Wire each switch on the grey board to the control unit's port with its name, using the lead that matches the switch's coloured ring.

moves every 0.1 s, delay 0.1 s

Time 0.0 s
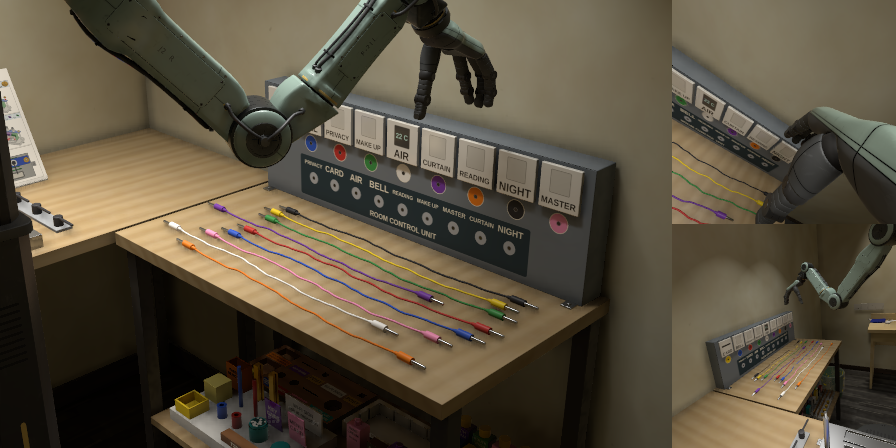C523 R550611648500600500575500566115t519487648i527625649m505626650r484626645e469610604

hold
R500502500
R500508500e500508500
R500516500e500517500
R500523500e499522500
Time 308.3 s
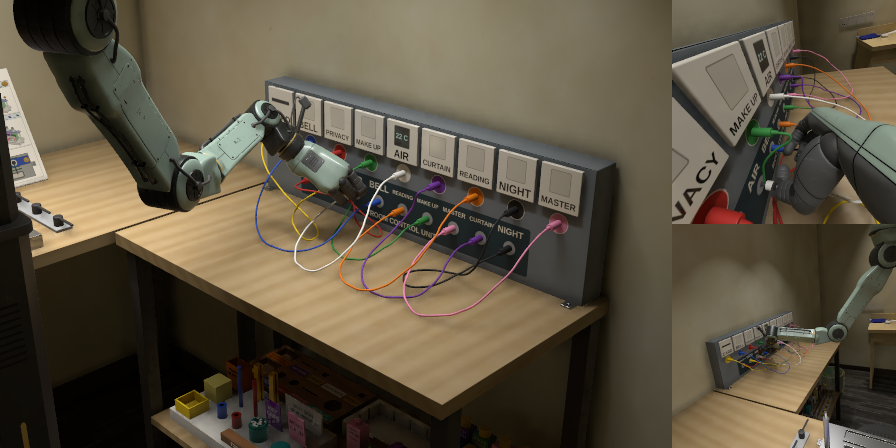C523 R511681724547572552563514424007t522538629i524575631m508552589r487549580e427644636

R509499510
R507499509
R505499507
R503499505
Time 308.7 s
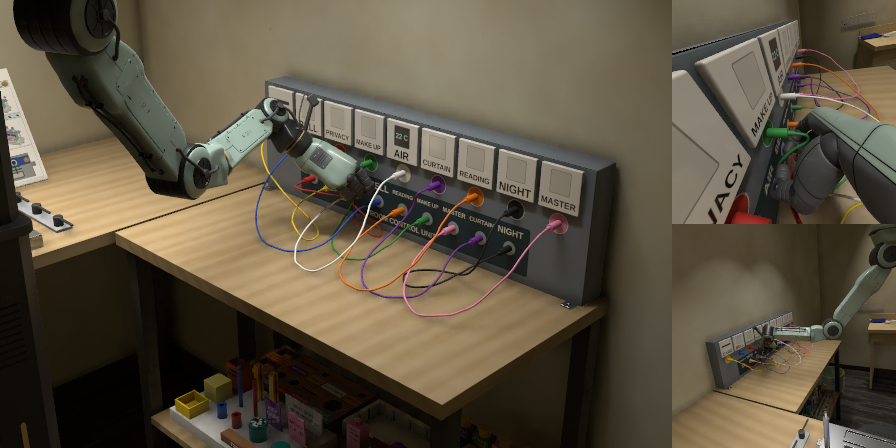C523 R514681728547571552563514424007t522538629i524575631m508552589r487549580e430640641

R502500503
R501500502
hold
hold
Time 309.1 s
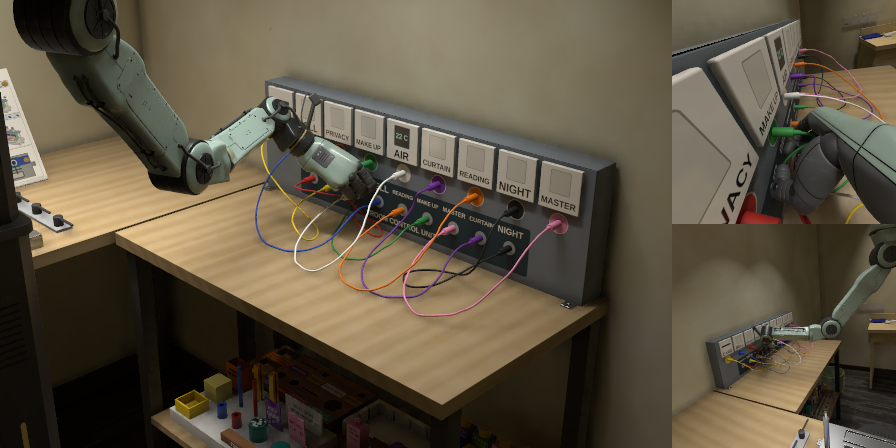C523 R515681729547571552563514424007t522538629i524575631m508552589r487549580e431638643

Rt500502500i500498500
Rt500506500i500495500
Rt500505500i500495500
Ri500495500
Rt500502500i501495500
Rt500502500i501495500
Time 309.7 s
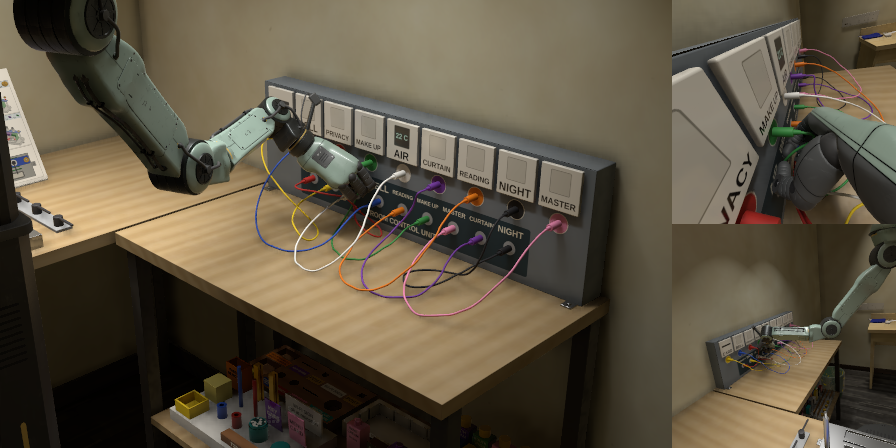C523 R515681729547571552563514424000t522543629i524569631m508552589r487549580e431638643

Rt500503500i501495500
Rt500504500i500495499
Rt500505500i500495499
Rt500505499i501494498
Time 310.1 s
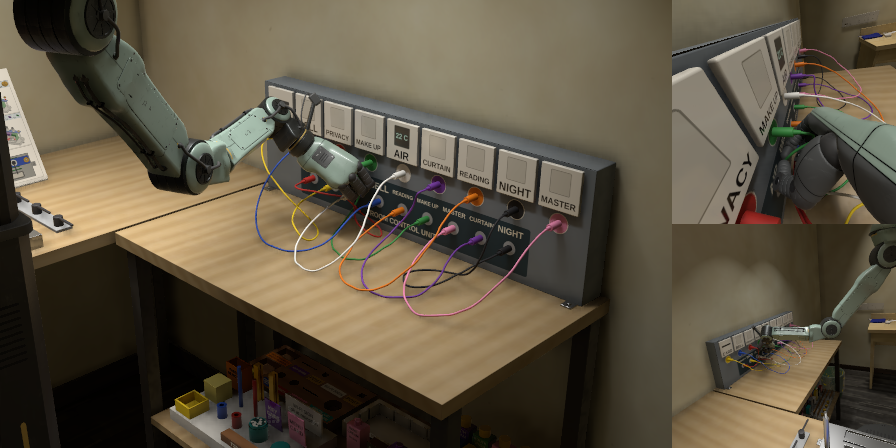C523 R515681729547571552563514424000t522545630i525564632m508552589r487549580e431638643

Rt500502498i501497498
Rt500505497i501494497m500500498r500500497
Rt501507495i502492495m500500496r500500496
hold
Rt500508496i501493496m500500496r500500497
Rm500500496r500500497
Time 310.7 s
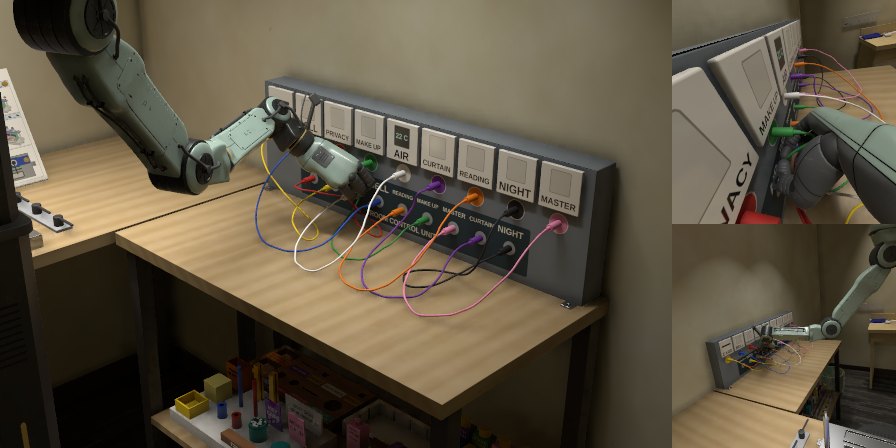C523 R515681729547571552563514424000t523545629i526563631m508552585r487549576e431638643

Rm500500496r500500497
Rm500500496r500501497
Rm500500496r500501497
Rm500500496r500501497
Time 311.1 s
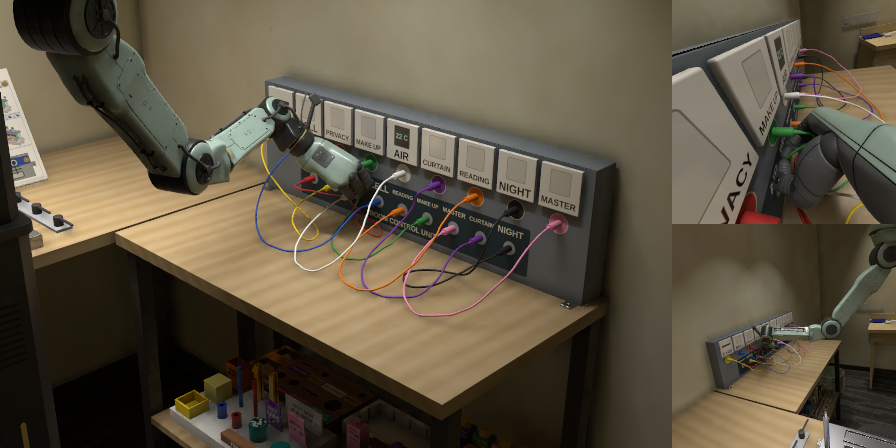C523 R515681729547571552563514424000t523545629i525563631m508552579r487550571e431638643

Rm500501497r500501497
hold
Rm500502499r500501498
R501500498m500501499r500501499
R503501496
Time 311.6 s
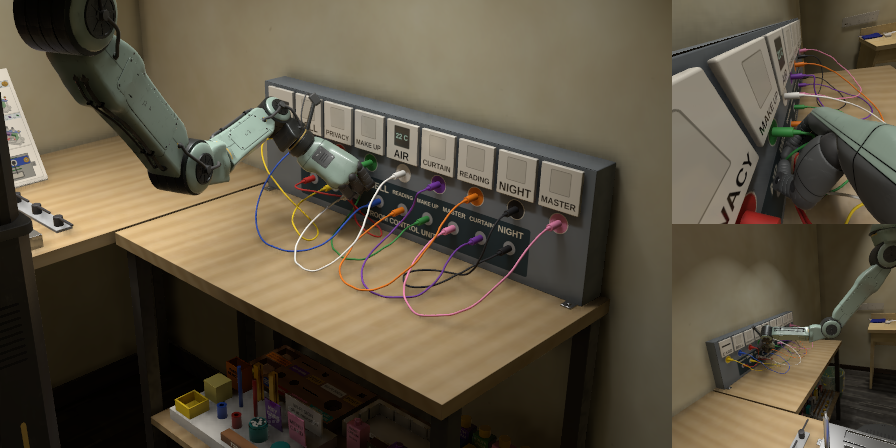C523 R515681729547571552563514424000t523545629i525563631m508554576r487551568e431638643

R503501494
R503501493
R499502492
R495502492
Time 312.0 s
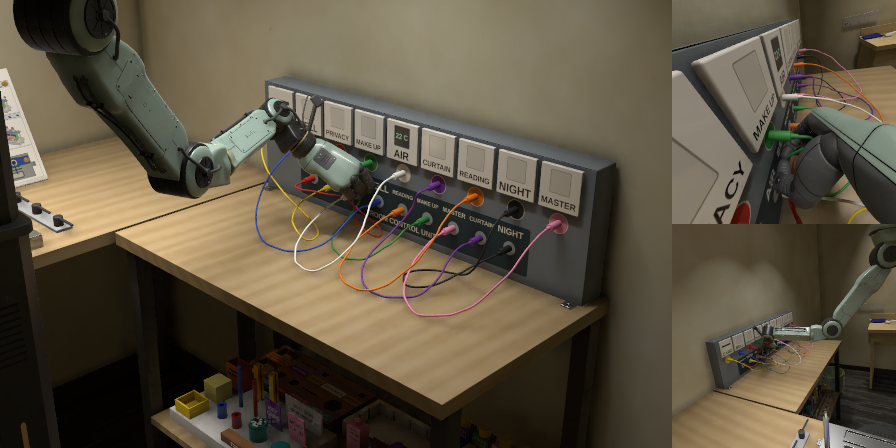C523 R516682727547572552563514424000t523545629i525563631m508554576r487551568e431639641

R493502492
R492501493
R492502494
R492502496
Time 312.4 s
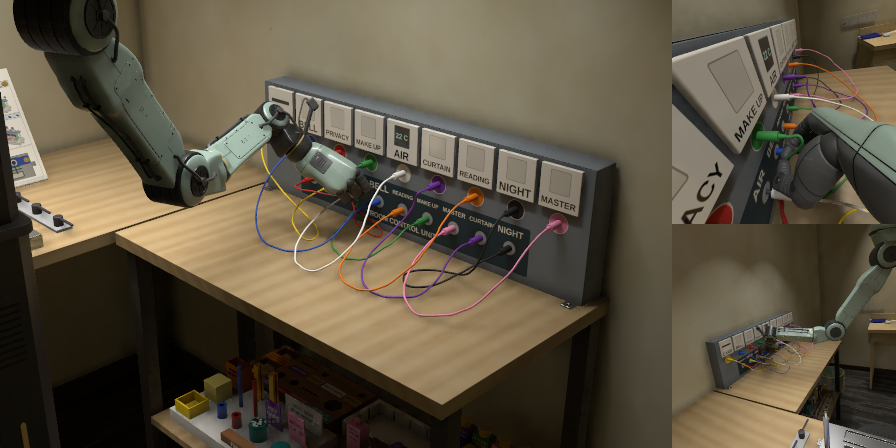C523 R513683723547572552563514424000t522545629i525563631m508554576r487551568e428643637

R493501501
R493501505
R495501506
R496501504500501500500
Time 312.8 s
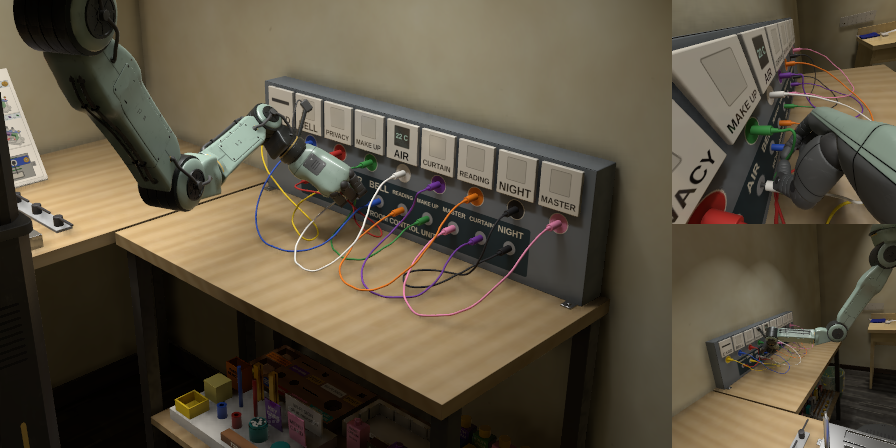C523 R510683724547571552563514424000t522545629i525563631m508554576r487551568e427643637

R498500502
R499500501
hold
hold
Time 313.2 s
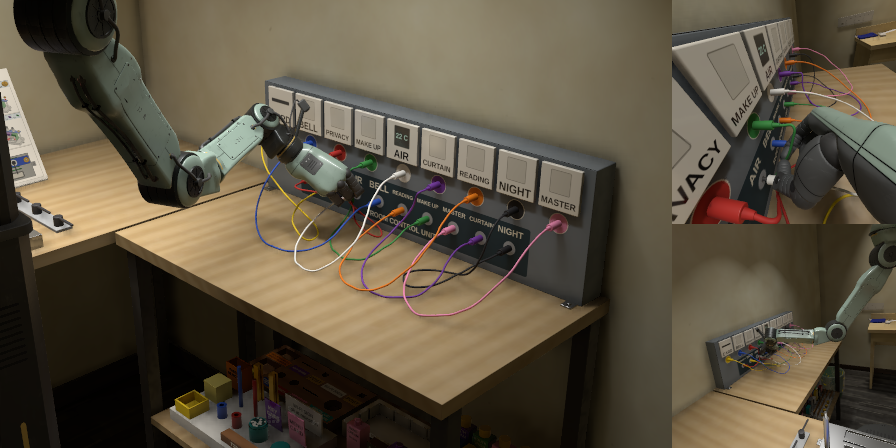C523 R509683725547571552563514423000t523545629i525563631m508554576r487551568e427642638

hold
R501499502
R503498503
R505498504
R505498504
R505498504
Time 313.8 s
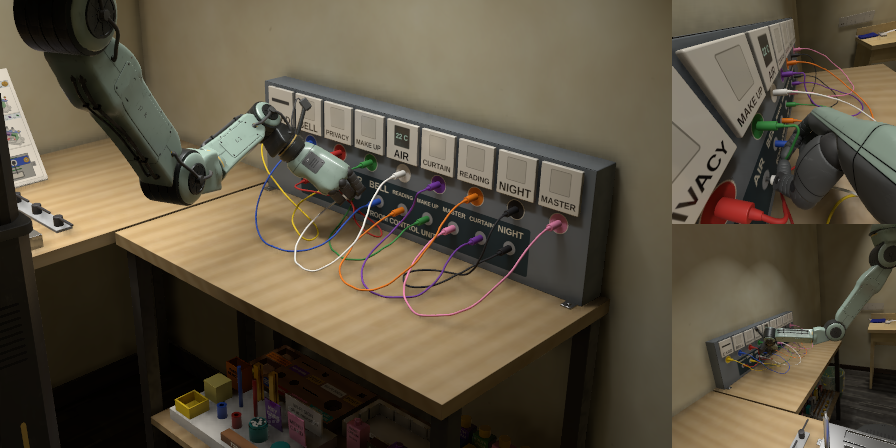C523 R510683726547571552563514423000t523545629i525563631m508554576r487551568e428641639

R506497505
R505497504
R504499503
R503499502
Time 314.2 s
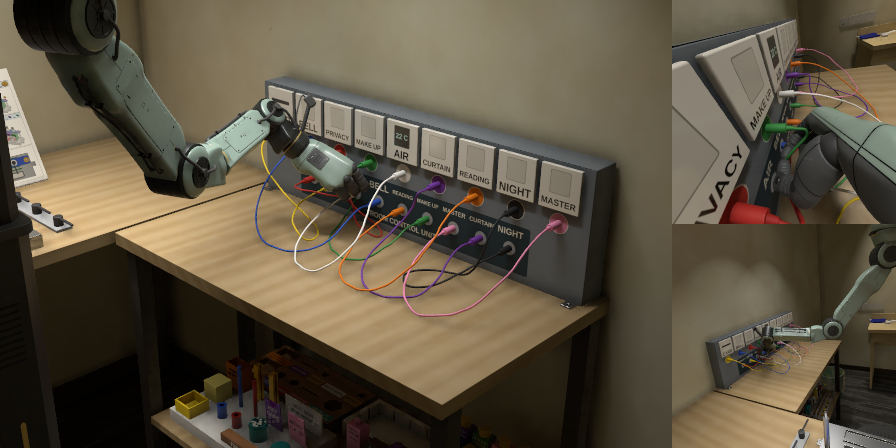C523 R513682728547572552563514423000t523545629i525563631m508554576r487551568e430639642

hold
R500500501
hold
hold
hold
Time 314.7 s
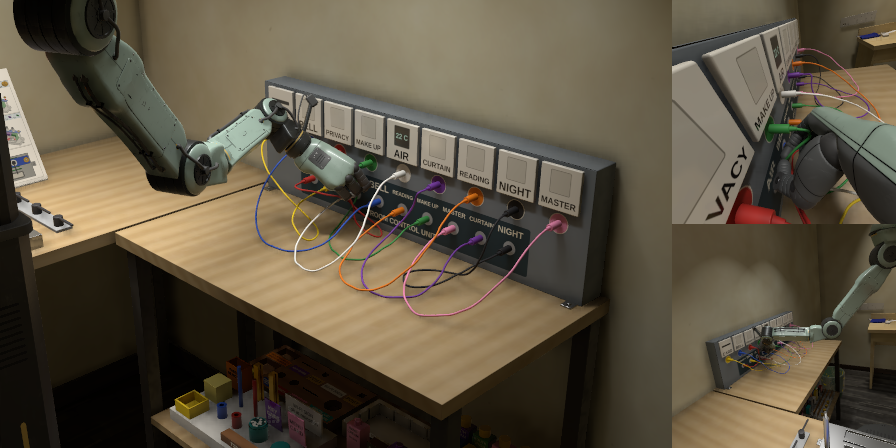C523 R513682729547571552563514423000t523545629i525563631m508554576r487551568e430638642

Rt500506497i501495497m500500501
Rt500501498i500502498m500499506r500498505
Rt500494499i499509499m499501509r500500508
Rt500492500i499511500m500499511r500498510
Rt500492501i499509501m500499507r500498507
